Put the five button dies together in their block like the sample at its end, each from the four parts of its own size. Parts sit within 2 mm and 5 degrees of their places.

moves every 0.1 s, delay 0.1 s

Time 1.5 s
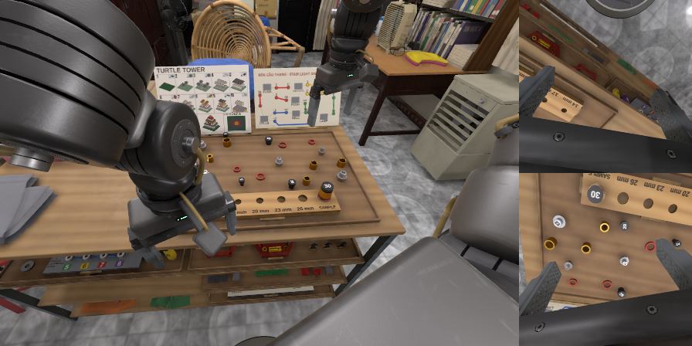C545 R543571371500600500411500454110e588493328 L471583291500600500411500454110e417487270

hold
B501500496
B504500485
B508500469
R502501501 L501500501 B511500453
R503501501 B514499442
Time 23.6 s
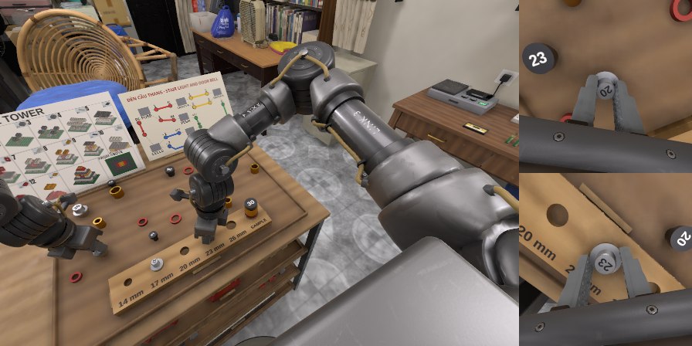C545 R461636324479598501505500600033e521539352 L387639316501598521600500495019e357546255

R501466507500503501500 L517483499500504500500
R503460519500506502493 L529482499500507500500
R505463534500508503500e530474503 L540483499500510500500
R506474548500509504500e534483505 L546485500500512500500
R507484557501510504500 L549488500500513500500
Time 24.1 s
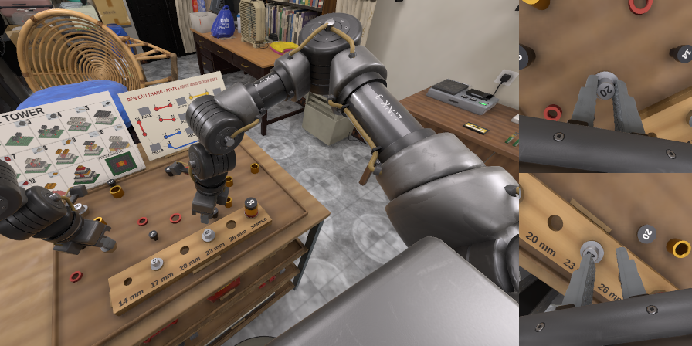C545 R462622331477597503512500599026e528529352 L396632316503598521599500487019e359541258

R507494559501510504500 L549491499500512500500
R507500560501511504500 L549492499500513500500
R506504560501511505500 L549493499500513500500
R507507561502511505500 L549494499500513500500
R507510560502511504500 L550496499500512499500
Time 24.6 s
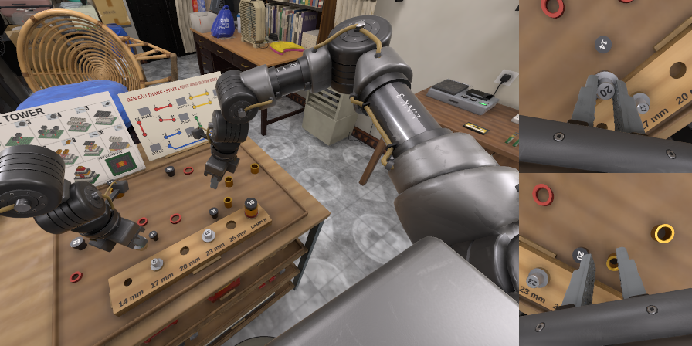C545 R465618358471595508528500596026e542530355 L420628315507598520594501466019e369538269

R507512559502511504500 L550498498499512499500e531496526
R506513558502511504500 L546501498499511500500
R506515558502511504500 L540504499500510500500
R506517556502510504500 L530507499500507500500
R505518553503509503500 L518509499500504499500
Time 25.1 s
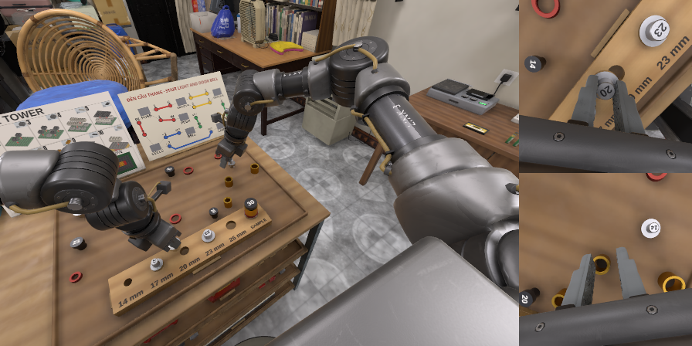C545 R469625389467593516546501589026e545538357 L443628315511598518585500448019e382537280

R504516542502507502500 L507507500500502500500
R502513528502505502500 L501504500
R501508515
R500504506
hold
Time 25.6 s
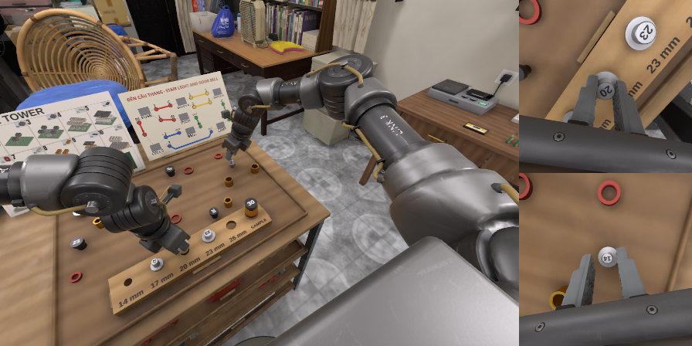C545 R471631405466591522554500584026e543545357 L446630315511598517584500446019e386539283

hold
hold
hold
R500504499 L500502500
R499508499 L500504500
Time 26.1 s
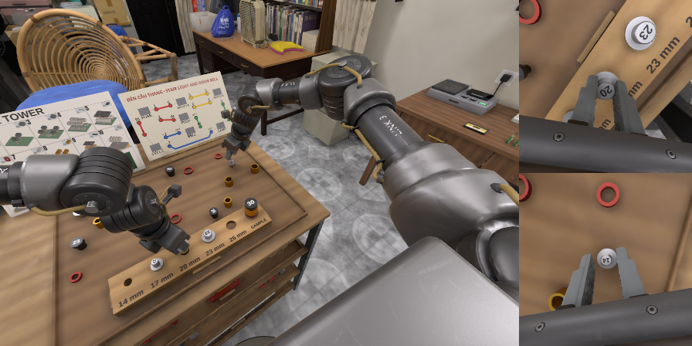C545 R470631405466591522554500584026e543546357 L446630315511598517584500446019e386539283

R499513499 L500506500
R499513499 L500506500
R500513499 L500508499
R500510500e497502500 L500508499
R500507500e498502500 L500509499
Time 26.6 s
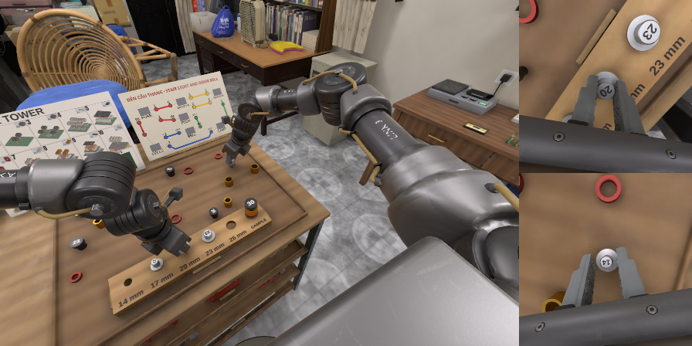C545 R470637405466591522554500584026e542549357 L446634315511598517584500446019e386542283

Re499501500 L500506500
R500501499 L500504500
hold
hold
hold
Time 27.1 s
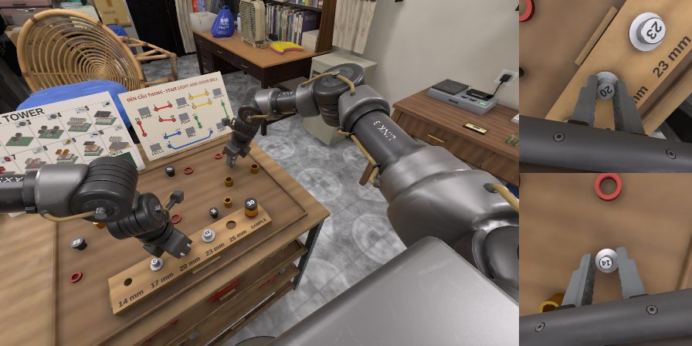C545 R470638405466591522554500584026e541550357 L446636315511598517584500446019e386544284

L500500500
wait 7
R500500500500500500474 L500499500500500500511
L500500500
hold
hold
hold
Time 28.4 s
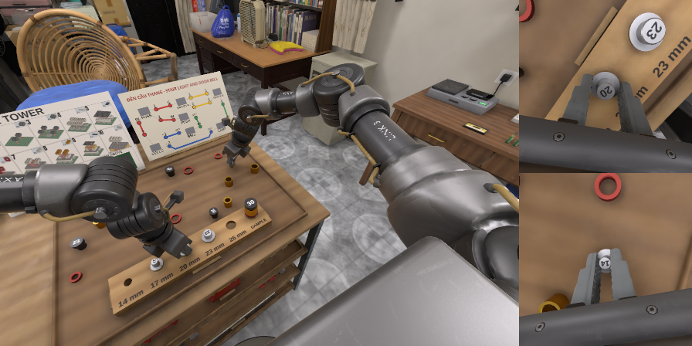C545 R470638405466591522554500584013e541550357 L446636315511598517584500446030e386544284

R500496499 L500496500
R499490497500499500500 L500489500
R493483486500496500500 L494478502501498499500
R485480469500492500500 L485468505501496499508
R477480454500489500500 L470466510501492499500
R473484446500487500500 L457469515501490500500
